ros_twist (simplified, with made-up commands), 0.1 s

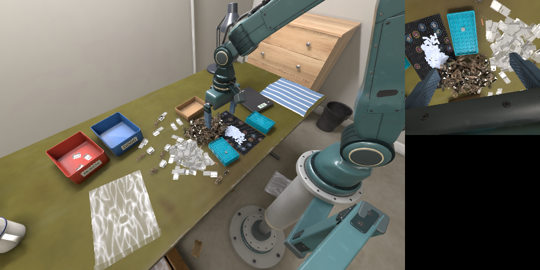R 363 105 965, -2 0 -100, 3 100 0, 110. Camera 78 448 1364, 49 -44 -75, -67 -75 0

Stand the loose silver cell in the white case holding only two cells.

twist: {linear: {x: -0.031, y: -0.028, z: -0.043}, angular: {x: 0.04, y: 0.43, z: -0.64}}
gripper: {position: 0.080}
